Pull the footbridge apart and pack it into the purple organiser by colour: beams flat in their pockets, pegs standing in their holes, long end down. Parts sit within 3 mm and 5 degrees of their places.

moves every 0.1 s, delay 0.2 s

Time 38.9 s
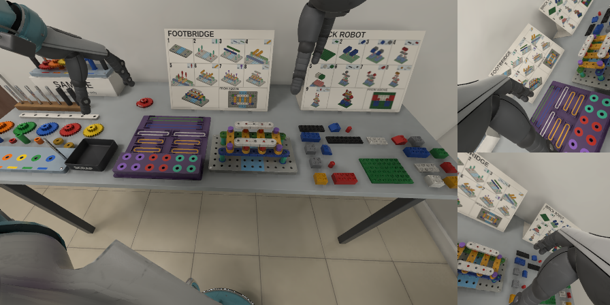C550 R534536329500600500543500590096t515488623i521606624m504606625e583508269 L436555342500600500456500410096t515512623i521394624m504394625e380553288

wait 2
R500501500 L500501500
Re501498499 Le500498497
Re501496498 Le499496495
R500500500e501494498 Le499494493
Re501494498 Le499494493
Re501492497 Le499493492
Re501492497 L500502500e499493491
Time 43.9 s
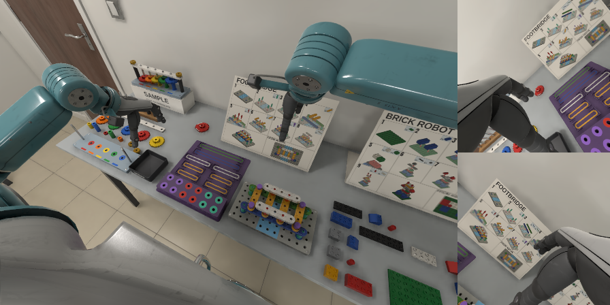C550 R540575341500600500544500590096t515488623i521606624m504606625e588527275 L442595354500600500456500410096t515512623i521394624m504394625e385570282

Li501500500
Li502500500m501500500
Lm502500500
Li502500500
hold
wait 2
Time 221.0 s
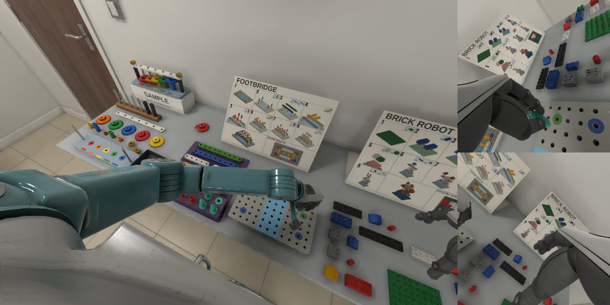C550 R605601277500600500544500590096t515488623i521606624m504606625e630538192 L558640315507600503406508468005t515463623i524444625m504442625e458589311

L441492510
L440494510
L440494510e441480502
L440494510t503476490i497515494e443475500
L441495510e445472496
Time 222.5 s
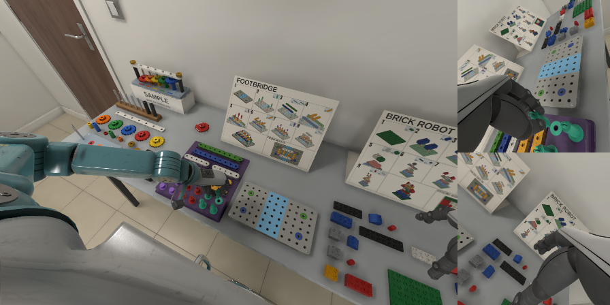C550 R605601277500600500544500590096t515488623i521606624m504606625e630538192 L492640326507600503406507467006t515465624i524444625m505442625e399568307

L501501500t503480492
L501504500m500510495
L500506499
L500506499
L500506499t503481493
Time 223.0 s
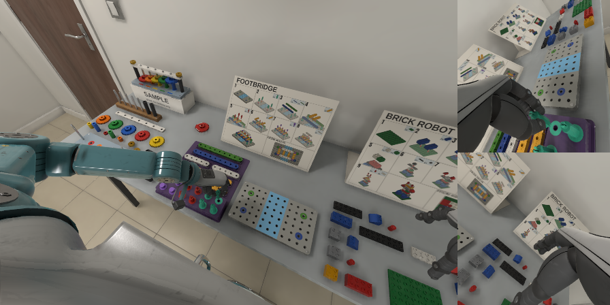C550 R605601277500600500544500590096t515488623i521606624m504606625e630538192 L492642326507600503406507467006t515464624i525445625m506442625e400568307

L500506500
L500506500m499509496
L500506500
L500506500t502482494
L500506500
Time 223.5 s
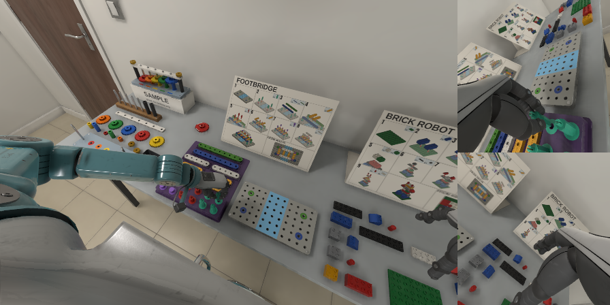C550 R605601277500600500544500590096t515488623i521606624m504606625e630538192 L493645326507600503406507467006t515465624i525445625m506442625e401570307

L500506500
L500506500t503483494i497510496m500508496
L500506501i497509496
L500504501t503484494
hold
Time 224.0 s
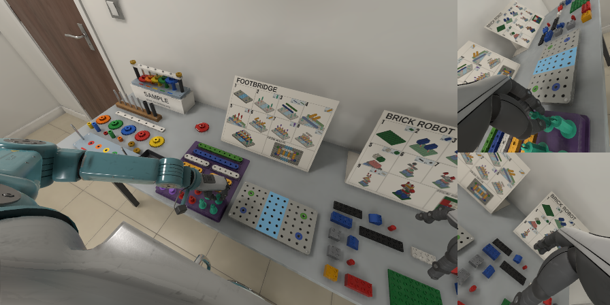C550 R605601277500600500544500590096t515488623i521606624m504606625e630538192 L493648326507600503406507467006t515465624i525445625m506442625e402572306

hold
L500501500t502487495i498508497m500506497
Lt501495499i499503499m500502499
Lt500501500i500499500m500499500
Lt500501500i500498500m500499500
Lt500501500i500498500m500498500
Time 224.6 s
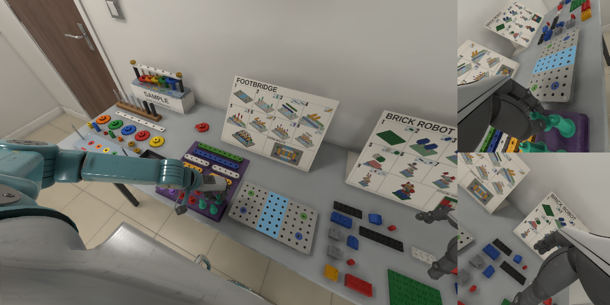C550 R605601277500600500544500590096t515488623i521606624m504606625e630538192 L493649326507600503406507467009t515466624i525444625m506441625e402572306

L500498500t500502500i500498500m500498500
L500491500t500505500i500493500m500494500
L500483500t500511500i499486500m500488500
L498474500t500515500i499483500m500484500
L495468500499499500500t500517500i499482500m500483500
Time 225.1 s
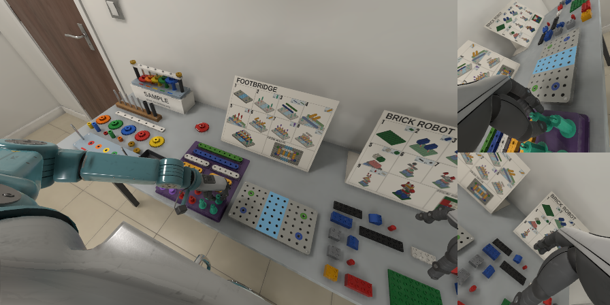C550 R605601277500600500544500590096t515488623i521606624m504606625e630538192 L493646326507600503406508467017t515470624i525439625m506437625e401570307

L482464501499497500500t500518500i500482500m500483500
L467464502499494501500t500519500i500482500m500483500
L454467502499492502500t501519500i500482500m500482500
L448470502499491502500
L446472502499489502500
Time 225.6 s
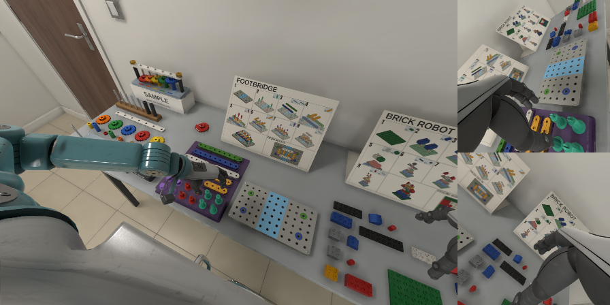C550 R605601277500600500544500590096t515488623i521606624m504606625e630538192 L483629327506600502408506461071t515496625i524410626m506410625e389553303

L445474503498489502500
L444476503498489502500
L444478503499490502500e491443467
L447483502499492502500e499450473
L453491503499494502500
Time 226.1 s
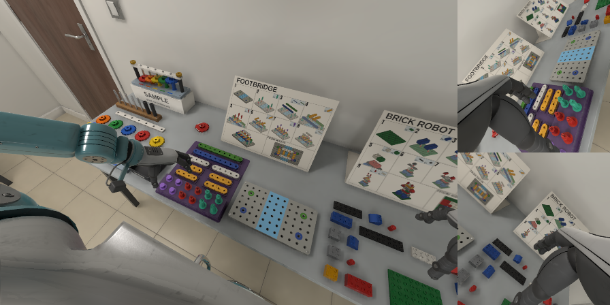C550 R605601277500600500544500590096t515488623i521606624m504606625e630538192 L453615328502600501417502444090t515506624i524401626m506401625e379522288

L468502502499496501500
L483510501
L493509501
L498504500500500501500
hold
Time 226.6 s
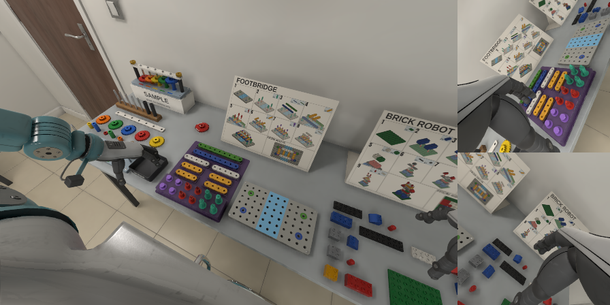C550 R605601277500600500544500590096t515488623i521606624m504606625e630538192 L436613329501600500422501438090t515506624i524401626m506401625e380512284

hold
hold
hold
hold
hold
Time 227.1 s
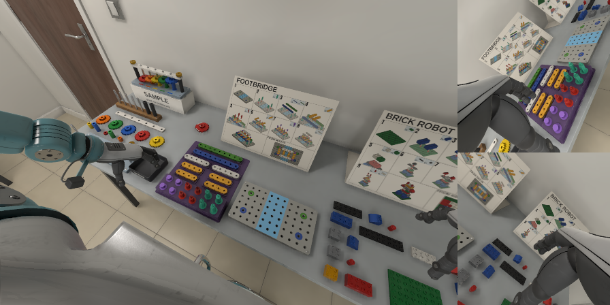C550 R605601277500600500544500590096t515488623i521606624m504606625e630538192 L436614329500600500422500438090t515506624i524401626m506401625e380512284

hold
hold
hold
hold
hold
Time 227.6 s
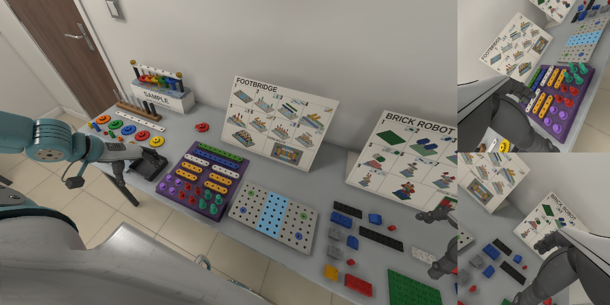C550 R605601277500600500544500590096t515488623i521606624m504606625e630538192 L436614329500600500422500438090t515506624i524401626m506401625e380512284

done
